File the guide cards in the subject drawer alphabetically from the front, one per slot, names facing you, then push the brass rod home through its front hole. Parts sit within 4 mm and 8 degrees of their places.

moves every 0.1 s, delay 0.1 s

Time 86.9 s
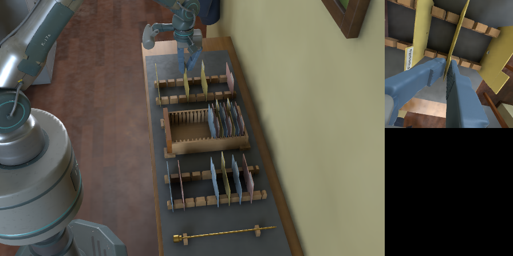C546 R496740550498600499401498486001e438619501

hold
hold
hold
R499485498
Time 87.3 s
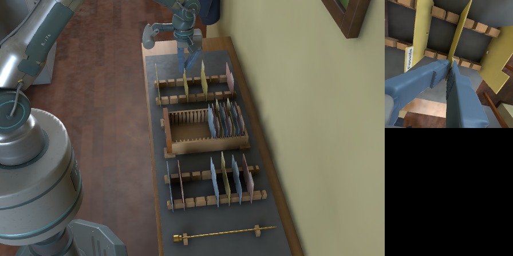C546 R496740550498600499401498486001e438619501

R500471496
R502464484
R505467470501500500500
R509474457
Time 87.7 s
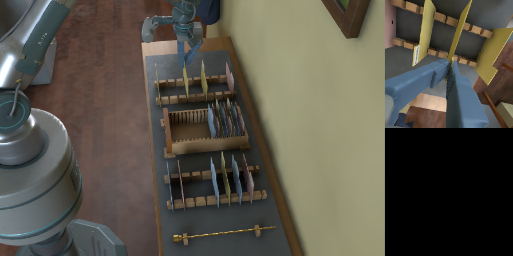C546 R497730547498600499401498486001e435612495

R512480451
R514487448500500501500
R515490448501500500500
R517492448
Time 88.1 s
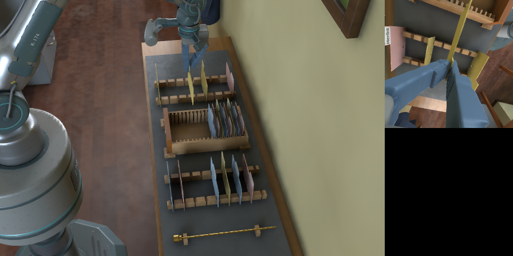C546 R504722525497600502401498485001e435607483

R518493449
R519495451500500500500
R518498455
R515502465500501500500
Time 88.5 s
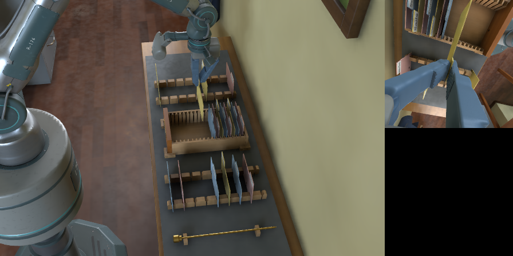C546 R511721507498600503401498485001e438605474

R511505475500500500500
R506506487500500500500
R502506496
hold
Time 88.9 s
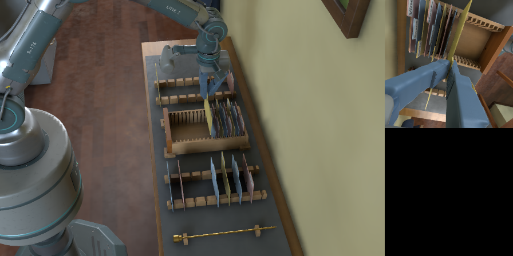C546 R515723498497600504401498486001e440607471

hold
hold
R499499499
hold
hold
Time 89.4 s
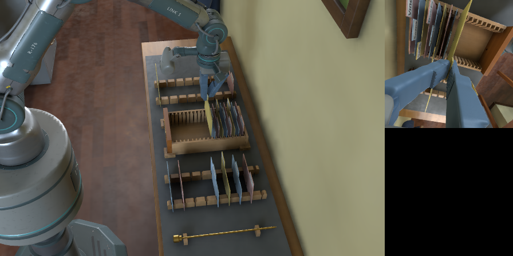C546 R515724498497600503401498486001e441607471

R499499500
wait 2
R498504501
R498508501
R498508499
R499505498
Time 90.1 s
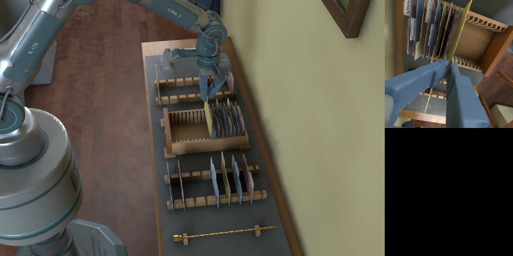C546 R515726499497600503401498486001e442608472

R499508499499500499500
R499514501498500499500
R499519502497500499500
R499521502497500500500
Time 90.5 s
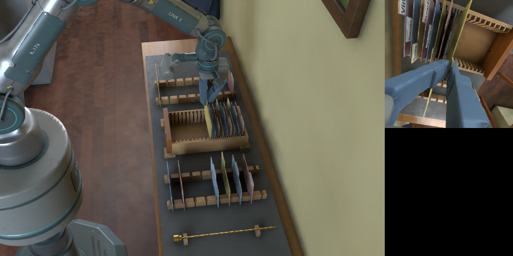C546 R515731499498600501401498486001e444610473

R499518501
R499514500
hold
R498501499
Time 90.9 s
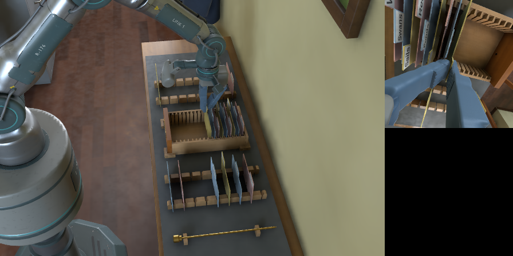C546 R515738499498600499401498486001e446613475

R499500500
hold
R499500500500500500510
R499500500500500500503
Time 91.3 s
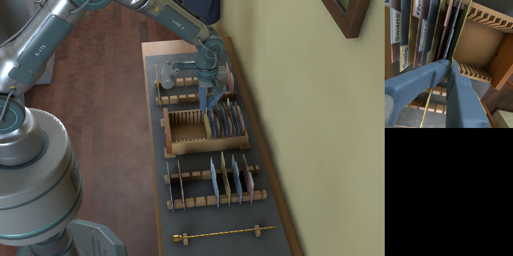C546 R515738499498600499401498486001e447613475

R499497500
R499486500
R502472501
R500458504
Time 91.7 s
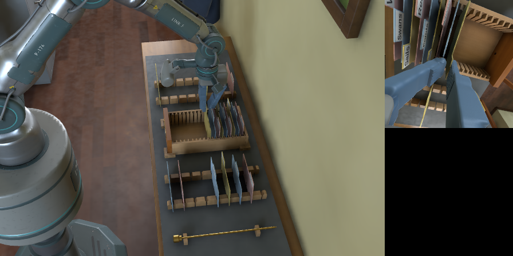C546 R515734499498600499401498486008e444611474

R502451511
R512461525
R523478538
R530498545
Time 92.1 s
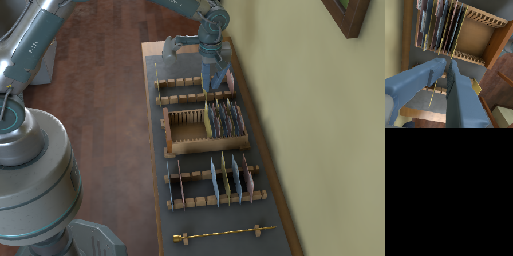C546 R521718511498600499401498486008e443610477

R533510545
R532518542
R530521539
R523520533
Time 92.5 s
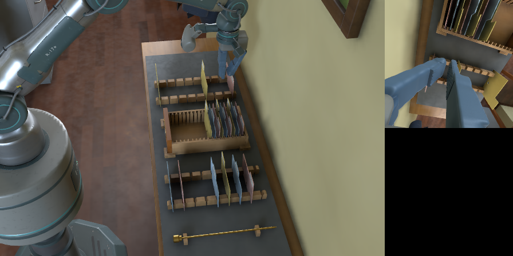C546 R533724527497600498401497486008e454627488

R516517525
R508512515
R503507506
R500502501
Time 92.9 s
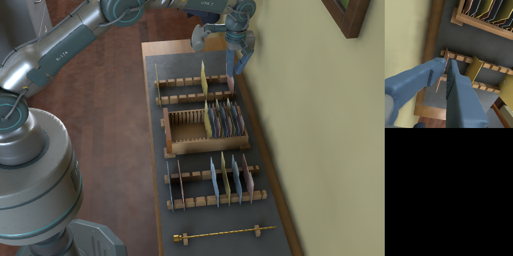C546 R538730534497600499401497486008e458636493

hold
R499500499
hold
R499501499
